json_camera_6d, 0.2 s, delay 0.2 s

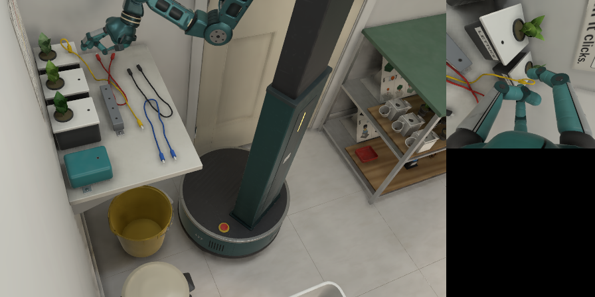R -411 -307 1304, -87 40 29, -47 -85 -24, 30, tips 0 27 116, 19 11 152, -19 11 152. Base. Camera 1060, 12 -61 -79
{"arm": {"position": [-0.411, -0.307, 1.304], "rotation": [-0.153, 0.346, -0.926, -0.470, -0.849, -0.240], "gripper": 0.030, "thumb": [0.000, 0.027, 0.116], "index": [0.019, 0.011, 0.152], "middle": [-0.019, 0.011, 0.152]}, "base": [0.000, 0.000, 0.000]}

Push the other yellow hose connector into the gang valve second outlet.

{"arm": {"position": [-0.383, -0.234, 1.309], "rotation": [-0.402, 0.129, -0.906, -0.643, -0.745, 0.179], "gripper": 0.030, "thumb": [0.000, 0.027, 0.116], "index": [0.018, 0.011, 0.152], "middle": [-0.019, 0.011, 0.153]}, "base": [0.000, 0.000, 0.000]}
